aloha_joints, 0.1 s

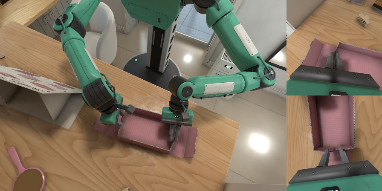R joints 81 -6 -74 55 -97 89 -49, 651 157 64, -7 23 -97, 95 32 1, 33. L joints 47 58 -48 117 -146 89 63, 614 378 56, 60 28 -75, 33 -94 -8, 8. Torso joints 557. Base. Camera 806 335 707, -41 -21 -89, -48 88 2
[0.816, 1.021, -0.833, 2.048, -2.556, 1.552, 1.095, 0.07, 1.407, -0.098, -1.299, 0.967, -1.688, 1.552, -0.862, 0.30, 0.557, 0.000, 0.000, 0.000]

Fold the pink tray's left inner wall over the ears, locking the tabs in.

[0.772, 1.031, -0.831, 2.026, -2.570, 1.463, 1.115, 0.07, 1.407, -0.111, -1.301, 0.939, -1.687, 1.550, -0.876, 0.31, 0.555, 0.000, 0.000, 0.000]
